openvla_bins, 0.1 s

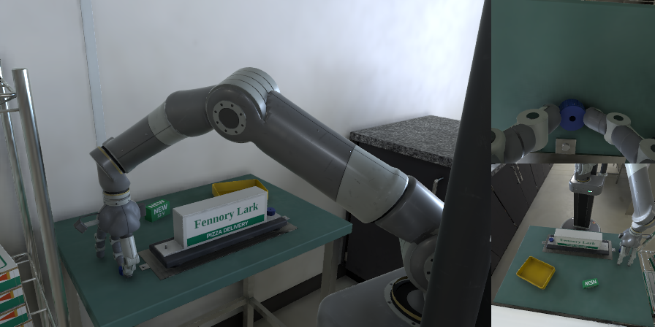R -304 253 978, -1 94 33, -59 -27 76, 21, tips 0 -24 175, 30 96 176, 0 20 177, -30 96 176. Camera 591, 1 -94 -33

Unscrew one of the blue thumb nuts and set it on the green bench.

128 128 128 128 128 128 13 128 123 129 128 128 128 128 134 130 128 128 128
